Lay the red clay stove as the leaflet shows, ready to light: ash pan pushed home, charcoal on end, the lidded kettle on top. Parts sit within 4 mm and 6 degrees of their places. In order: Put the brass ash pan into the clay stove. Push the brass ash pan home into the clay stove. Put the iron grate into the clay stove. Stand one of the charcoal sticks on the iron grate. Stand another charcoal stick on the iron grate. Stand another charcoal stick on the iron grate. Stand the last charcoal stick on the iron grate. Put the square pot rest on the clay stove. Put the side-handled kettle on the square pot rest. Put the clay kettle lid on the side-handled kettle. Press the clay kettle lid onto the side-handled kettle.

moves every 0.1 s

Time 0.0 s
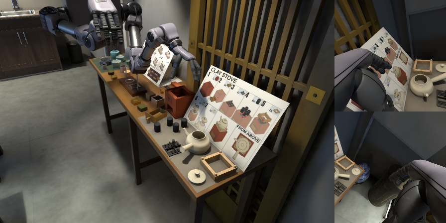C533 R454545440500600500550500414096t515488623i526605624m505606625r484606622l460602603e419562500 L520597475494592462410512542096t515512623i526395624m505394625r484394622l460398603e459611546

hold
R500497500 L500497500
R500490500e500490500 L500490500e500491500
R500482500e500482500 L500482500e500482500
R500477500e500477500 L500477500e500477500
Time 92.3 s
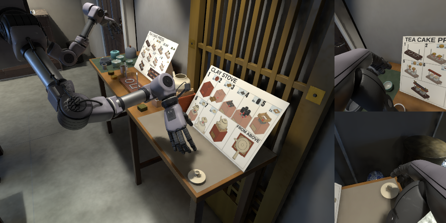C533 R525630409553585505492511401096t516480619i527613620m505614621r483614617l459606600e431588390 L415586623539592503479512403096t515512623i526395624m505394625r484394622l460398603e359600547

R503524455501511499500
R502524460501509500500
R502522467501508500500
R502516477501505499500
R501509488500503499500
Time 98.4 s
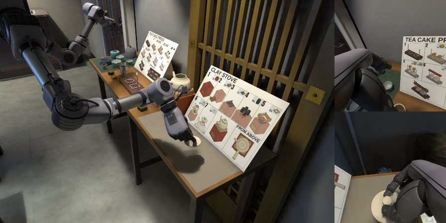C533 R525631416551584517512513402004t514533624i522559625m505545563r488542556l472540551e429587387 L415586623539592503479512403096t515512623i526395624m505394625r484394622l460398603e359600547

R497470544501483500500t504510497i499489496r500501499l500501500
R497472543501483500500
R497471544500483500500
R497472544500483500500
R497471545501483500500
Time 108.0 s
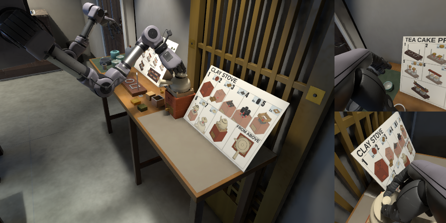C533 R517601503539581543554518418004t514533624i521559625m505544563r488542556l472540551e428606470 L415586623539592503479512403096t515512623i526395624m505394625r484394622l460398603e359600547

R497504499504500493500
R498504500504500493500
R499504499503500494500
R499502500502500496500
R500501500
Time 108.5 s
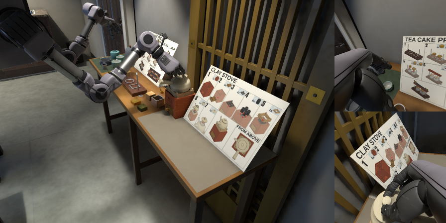C533 R517603502547575547556516419004t514533624i521559625m505544563r488542556l472540551e423610466 L415586623539592503479512403096t515512623i526395624m505394625r484394622l460398603e359600547

hold
hold
R500501500502500500500
R500501500504500500500t502509498i499491497l500501500
R500501499t501503499i500497499
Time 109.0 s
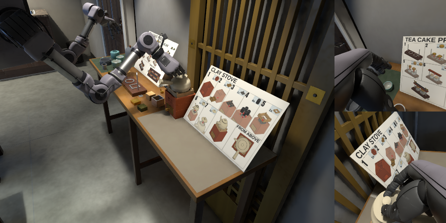C533 R517603502547573550556519419004t514532624i521559625m505544563r488542556l472540551e423611465 L415586623539592503479512403096t515512623i526395624m505394625r484394622l460398603e359600547

Rt500499500i500501500l500499500
Rl500499500
Rt500499500
Ri500501500
Rt500497500i500503500
Rt501494500i501507500m500499503r500499503l500499502
Rt501493500i501508500m500500506r500498506l500499504
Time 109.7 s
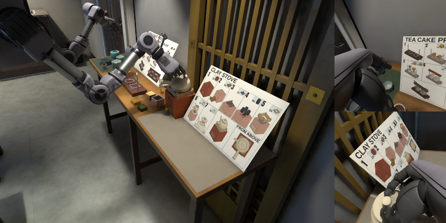C533 R517603502547573550556519419013t514527624i522566626m505544565r488542557l473539552e423611464 L415586623539592503479512403096t515512623i526395624m505394625r484394622l460398603e359600547

Rm500500506r500498507l500499506
Rm500500506r500499506l500499505
Rm500499505r500500504l500499504
hold
Rm500500502r500500502
Rr500500501
hold
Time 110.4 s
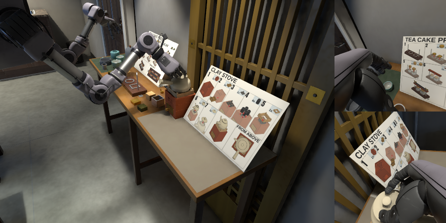C533 R517603502547573550556519419018t515523624i522570626m505543574r489540566l473537559e423611464 L415586623539592503479512403096t515512623i526395624m505394625r484394622l460398603e359600547

hold
R500490500
R499481498500500499500t500499500i500502500
R495474490499500497500t500495500i500505500
R488473479497501496500t500492500i501508500
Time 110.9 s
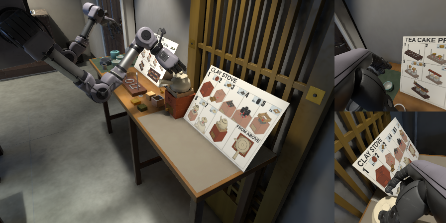C533 R515595499549572549556517419023t515520624i523573626m505543574r489540566l473537559e424610465 L415586623539592503479512403096t515512623i526395624m505394625r484394622l460398603e359600547

R481475469495502495500t500490500i501510500
R478477464493502493500t500489500i501510500
R478481464493502493500t500489500i501510500
R481483467494502494500
R486487475496501496500
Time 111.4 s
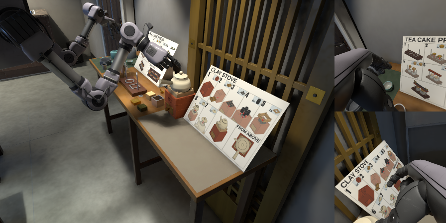C533 R505584481558571540554502416045t515505625i524588626m505543574r489540566l473537559e423614454 L415586623539592503479512403096t515512623i526395624m505394625r484394622l460398603e359600547

R491492484497500497500
R496497493
hold
hold
hold
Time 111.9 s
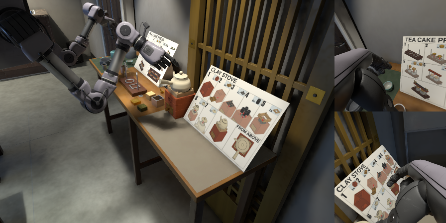C533 R504583479560570539555500416046t515504624i524588626m505543574r489540566l473537559e423614450 L415586623539592503479512403096t515512623i526395624m505394625r484394622l460398603e359600547

R500500500
hold
hold
hold
hold
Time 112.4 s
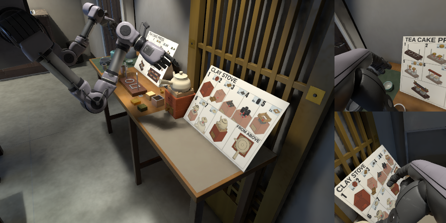C533 R504583479560570539555500416046t515504624i524588626m505543574r489540566l473537559e423614451 L415586623539592503479512403096t515512623i526395624m505394625r484394622l460398603e359600547

done
